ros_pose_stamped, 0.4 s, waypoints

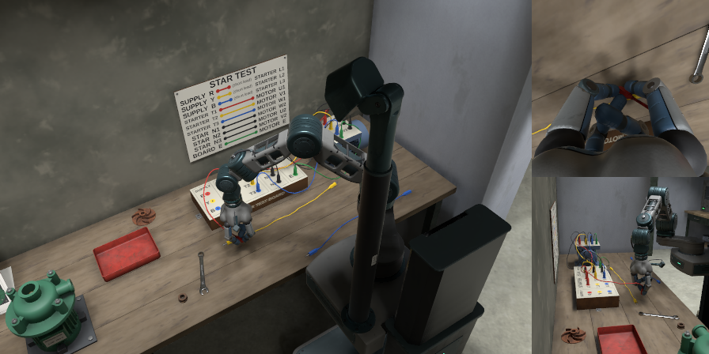R 443 264 813, -6 -3 -100, 93 37 -7, 0, tips 0 -16 157, 23 0 161, 0 -24 98, 1 0 146. Base. Camera -532 624 2006, 67 -32 -67, -49 -87 -7
pose: {position: {x: 0.4427, y: 0.2644, z: 0.8126}, orientation: {x: -0.559, y: -0.828, z: 0.029, w: 0.018}}
gripper: {position: 0.0000}
thumb: {thumb_x: 0.0000, thumb_y: -0.0157, thumb_z: 0.1567}
index: {index_x: 0.0233, index_y: 0.0000, index_z: 0.1607}
middle: {middle_x: 0.0000, middle_y: -0.0237, middle_z: 0.0981}
ring: {ring_x: 0.0013, ring_y: 0.0000, ring_z: 0.1459}
base: {forward: 0.0000, left: 0.0000, turn_left: 0.000}

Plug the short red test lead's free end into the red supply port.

pose: {position: {x: 0.4430, y: 0.2644, z: 0.8150}, orientation: {x: -0.562, y: -0.827, z: 0.029, w: 0.021}}
thumb: {thumb_x: 0.0000, thumb_y: -0.0162, thumb_z: 0.1563}
index: {index_x: 0.0056, index_y: 0.0000, index_z: 0.1531}
middle: {middle_x: 0.0000, middle_y: -0.0239, middle_z: 0.0979}
ring: {ring_x: 0.0087, ring_y: 0.0000, ring_z: 0.1413}
base: {forward: 0.0000, left: 0.0000, turn_left: 0.001}
